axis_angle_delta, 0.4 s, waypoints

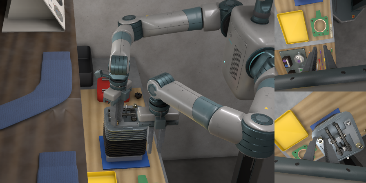R 587 52 236, 0 1 -100, -66 -76 -1, 25. L 496 337 340, 0 0 -100, -100 0 0, 22. Base. Camera 796 1455 1394, -16 -80 -58, -99 15 6

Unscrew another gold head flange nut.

right position: 0.0 0.0 -0.1; rotation: -0.01 0.01 1.00 13.5; gripper: 0.0
left position: 0.0 0.0 0.1; rotation: -0.22 0.47 -0.86 0.4
base: 0.0 0.0 0.0
